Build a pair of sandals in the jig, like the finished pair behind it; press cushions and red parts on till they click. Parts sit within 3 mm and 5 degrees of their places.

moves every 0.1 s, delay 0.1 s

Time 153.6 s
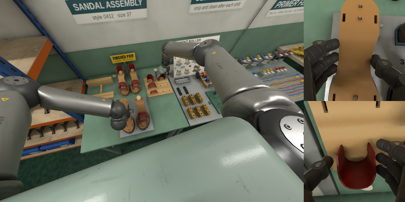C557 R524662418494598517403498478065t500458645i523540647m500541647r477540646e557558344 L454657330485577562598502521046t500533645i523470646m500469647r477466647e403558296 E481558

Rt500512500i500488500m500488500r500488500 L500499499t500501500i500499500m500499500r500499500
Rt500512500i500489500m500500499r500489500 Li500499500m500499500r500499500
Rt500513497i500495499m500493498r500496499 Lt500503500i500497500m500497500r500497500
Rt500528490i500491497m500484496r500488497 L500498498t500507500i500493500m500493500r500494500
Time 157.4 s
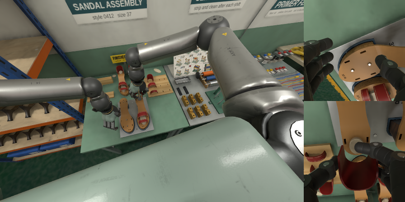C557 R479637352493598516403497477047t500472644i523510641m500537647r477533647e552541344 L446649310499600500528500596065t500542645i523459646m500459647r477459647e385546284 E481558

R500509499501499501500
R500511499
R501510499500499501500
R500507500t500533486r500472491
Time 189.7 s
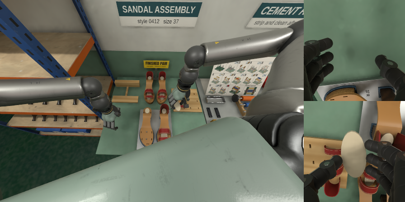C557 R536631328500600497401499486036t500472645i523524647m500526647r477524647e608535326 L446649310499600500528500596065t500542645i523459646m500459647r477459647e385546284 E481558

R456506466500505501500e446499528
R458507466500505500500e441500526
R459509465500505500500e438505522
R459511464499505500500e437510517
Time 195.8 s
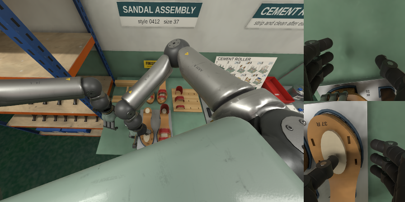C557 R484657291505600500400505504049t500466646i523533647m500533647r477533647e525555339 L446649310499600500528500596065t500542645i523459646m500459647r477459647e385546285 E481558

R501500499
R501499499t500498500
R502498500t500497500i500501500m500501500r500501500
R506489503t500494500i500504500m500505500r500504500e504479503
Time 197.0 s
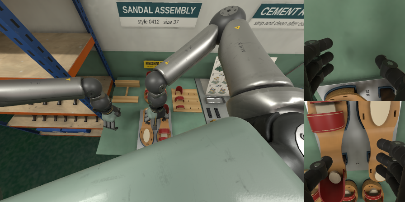C557 R509637309501600500400501504068t500456645i523542647m500542647r477542647e560535344 L446649310499600500528500596065t500542645i523459646m500459647r477459647e385546284 E481558

R545487531e570492481
R546490532500500500500e568497476
R546494532e562503473
R546499531500500500500e556508470
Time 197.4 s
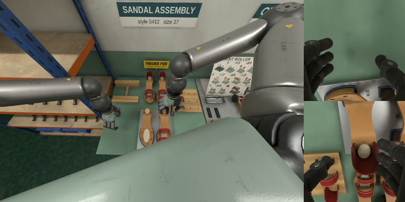C557 R529633323500600500400500504069t500456645i523542647m500542647r477542647e591531335 L446649310499600500528500596065t500542645i523459646m500459647r477459647e385546284 E481558

R546505531e548512470
R543514529500500500500e537518474
R540524527
R532536520
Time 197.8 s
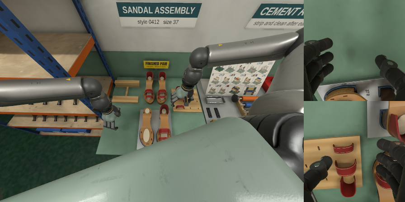C557 R548637337499600499400499504069t500456645i523542647m500542647r477542647e612537322 L446649310499600500528500596065t500542645i523459646m500459647r477459647e385546284 E481558

R522542514501500500500
R512538507
R505529502e498515504
R500516500e498511503
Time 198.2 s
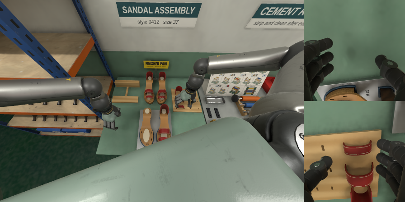C557 R556653342499600499400499504069t500456645i523542647m500542647r477542647e617544319 L445649310499600500528500596065t500542645i523459646m500459647r477459647e385546284 E481558

hold
hold
hold
hold
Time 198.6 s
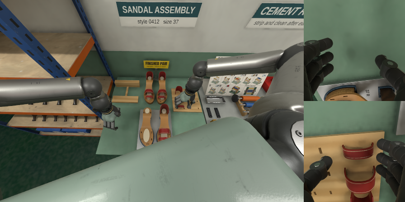C557 R556656342499600500400499504069t500456645i523542647m500542647r477542647e616547319 L446649310499600500528500596065t500542645i523459646m500459647r477459647e385546284 E481558

hold
hold
R498499498
hold
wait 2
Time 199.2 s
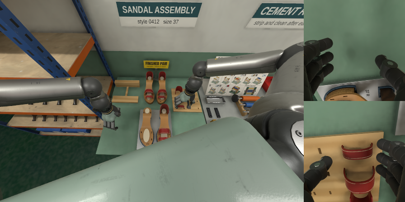C557 R556656342499600500400499504069t500456645i523542647m500542647r477542647e616547319 L446649310499600500528500596065t500542645i523459646m500459647r477459647e385546284 E481558

R497505501501500499500
R495511503
R496514502
R497515500
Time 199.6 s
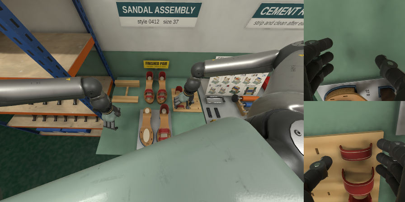C557 R555658343500600500400500504069t500456645i523542647m500542647r477542647e614548321 L446649310499600500528500596065t500542645i523459646m500459647r477459647e385546284 E481558

R499513498
R500509498
hold
R500501499
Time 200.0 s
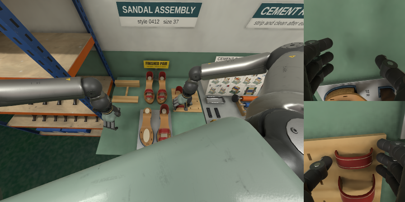C557 R554664343500600500400500504069t500456645i523542647m500542647r477542647e612550323 L446649310499600500528500596065t500542645i523459646m500459647r477459647e385546284 E481558

R499499499
R499499499500500499500
hold
hold
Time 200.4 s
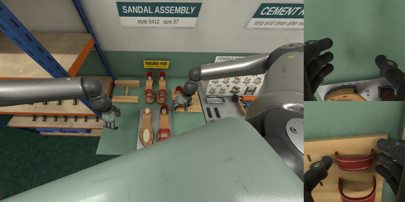C557 R554664343500600500400500504069t500456645i523542647m500542647r477542647e612550323 L446649310499600500528500596065t500542645i523459646m500459647r477459647e385546284 E481558

Rt500502500i500498500m500498500r500498500
R500500498t500505500i500495500m500495500r500495500
hold
Rt500505500i500495500m500495500r500495500
Rt500505500i500495500m500495500r500495500
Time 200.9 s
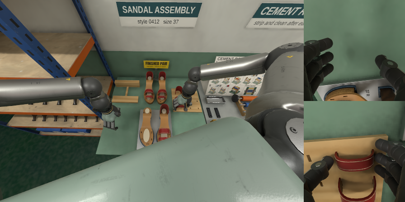C557 R554665343500600500400500504062t500459645i523539647m500539647r477539647e612551323 L446649310499600500528500596065t500542645i523459646m500459647r477459647e385546284 E481558

Rt500501500i500499500m500499500r500499500
Rt500504500i500498500m500498500r500498500
Rt500508499i500497499m500496499r500497499
R499498499t500511498i500495499m500494499r500496499
R499495499
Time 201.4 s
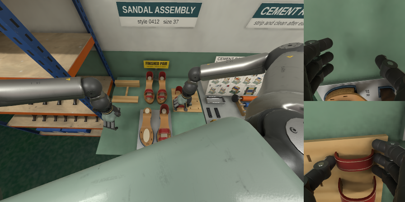C557 R554665343500600500400500504057t500463645i523534646m500537647r477534646e612551323 L446649310499600500528500596065t500542645i523459646m500459647r477459647e385546284 E481558

R499486499t500510499i500495500m500489499r500495500
R498476499t500508499
R496464498t500506499i500498500m500491499r500498500
R493455497t500504500i500501500m500492499e504482496
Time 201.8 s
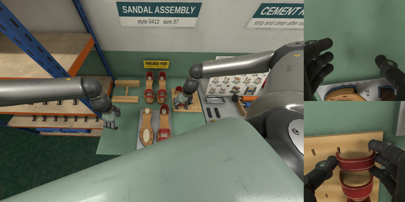C557 R554658343500600500400500504055t500465644i523529646m500539647r477529646e613549322 L446649310499600500528500596065t500542645i523459646m500459647r477459647e385546284 E481558

R486451495500500500500t500502500i500502500r500502500e499478501
R479452492500500500500m500493499
R469459487t500502500i500502501r500502501
R460468482t500501500m500494500r500502501
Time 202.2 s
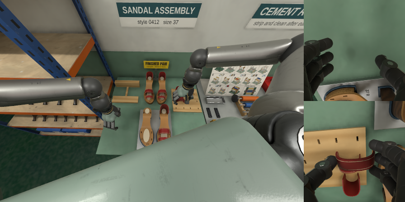C557 R547638341500600501400500504056t500464645i523530646m500538647r477531646e614541322 L445649310499600500528500596065t500542645i523459646m500459647r477459647e385546284 E481558

R455480477499500500500i500502500e461480526
R455491472m500495500r500501500e456479526
R457499467e453487525
R459504463500500501500m500494500e452497523
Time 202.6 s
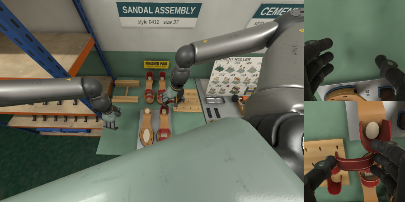C557 R529631330500600500400500504057t500463645i523532646m500537647r477532647e599533331 L446649310499600500528500596065t500542645i523459646m500459647r477459647e385546284 E481558

R463508461t500504499i500499500m500493499r500499500e449503520
R465511459t500505499i500498500e445506518
R467512459t500506499
R468514458
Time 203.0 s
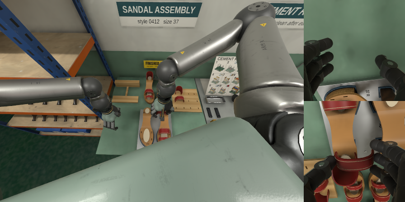C557 R513635314500600500400500504056t500463645i523531646m500537647r477532647e576532341 L446649310499600500528500596065t500542645i523459646m500459647r477459647e385546284 E481558

R470516456499499501500t500505500
R472516457t500503500i500501500m500495499
R473518458r500501500
R476520461t500502500e442522492
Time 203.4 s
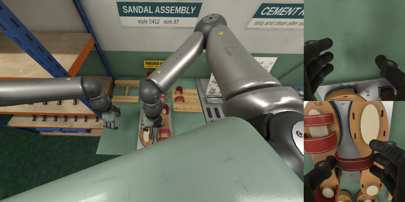C557 R500642296500600499400500503056t500463645i523531646m500537647r477532647e550539344 L446649310499600500528500596065t500542645i523459646m500459647r477459647e385546284 E481558

R482519469i500501500e457519492
R489516480
R495509490500500501500t500504499m500494500
Rt500505499i500499500r500499500
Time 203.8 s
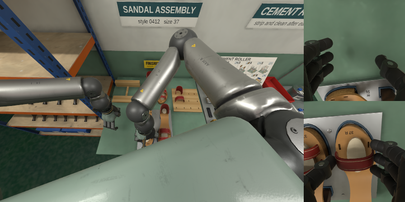C557 R494649284500600499400500503056t500463645i523532646m500537647r477532647e530548341 L446649310499600500528500596065t500542645i523459646m500459647r477459647e386546285 E481558

hold
Rm500493499
R501500499t500504500m500494499
Rt500503500i500501500m500495499
R501502499t500502500r500501500
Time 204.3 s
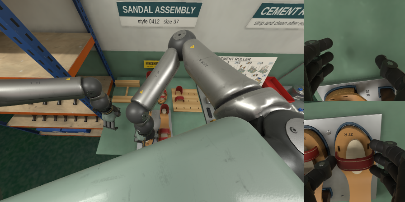C557 R493650284499600499400499503056t500463645i523531646m500537647r477532647e529549341 L446649310499600500528500596065t500542645i523459646m500459647r477459647e385546284 E481558

R502507500501500501500
R503510500
R503511499501500501500
R502509499t500504499m500494499
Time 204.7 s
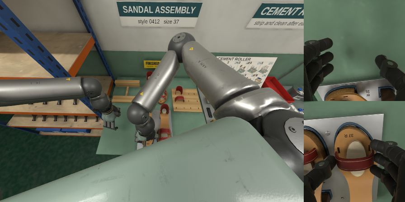C557 R494652284498600500400498503056t500463645i523532646m500537647r477532647e529551341 L446649310499600500528500596065t500542645i523459646m500459647r477459647e385546284 E481558

R501507499i500499500r500499500
R501505499t500505499
R501504499
R500503499
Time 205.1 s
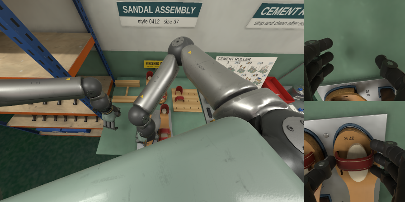C557 R494656284498600501400498503056t500463645i523532646m500537647r477532647e529554340 L446649310499600500528500596065t500542645i523459646m500459647r477459647e385546284 E481558

R500503499
R501503499t500503500m500495500
Ri500501500r500501500
hold
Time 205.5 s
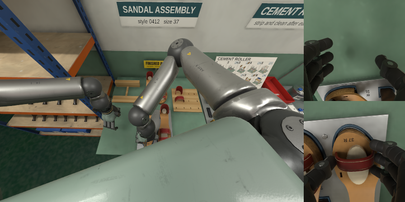C557 R494657284498600501400498503056t500463645i523531646m500537647r477532647e529556340 L446649310499600500528500596065t500542645i523459646m500459647r477459647e385546284 E481558

Rt500502500
hold
Rt500501500m500497500
R501499499t500501500m500500501
Rt500499500m500501500
Ri500501500r500501500
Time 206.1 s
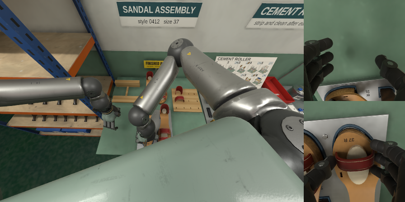C557 R494657284498600501400498503059t500463645i523532646m500539647r477533647e529555340 L446649310499600500528500596065t500542645i523459646m500459647r477459647e385546284 E481558

Rt500498500i500502500m500501499r500502500
Rt500498500m500501500
Rt500494500i500506500m500505500r500506500
Rt500493500i500510500m500506500r500510500
R501495500m500504500
R501487500t500497500
R499482499m500499500r500502500
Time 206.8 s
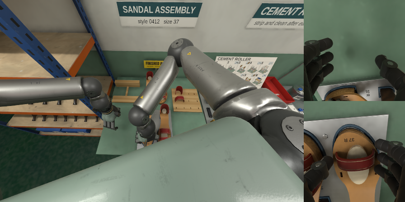C557 R494657284498600501400498503069t500457645i523541646m500544647r477541647e529555340 L446649310499600500528500596065t500542645i523459646m500459647r477459647e385546284 E481558

R495480499
R489485499
R481493499e488493496
R477499499499500499500e486496495
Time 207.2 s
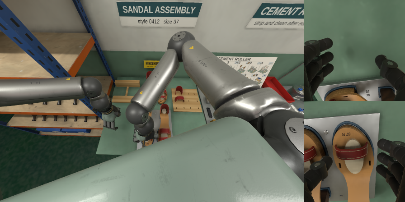C557 R491649285498600501400498503070t500456645i523543646m500544647r477543647e528549340 L446649310499600500528500596065t500542645i523459646m500459647r477459647e385546284 E481558

R478500500
R485502500
R494505499
R500508499500500500500
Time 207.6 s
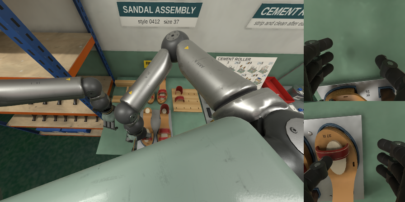C557 R483650285499600500400499503070t500456645i523543646m500544647r477543647e522549338 L446649310499600500528500596065t500542645i523459646m500459647r477459647e386546284 E481558

R502510499
R502513499
R501518500
R501519500
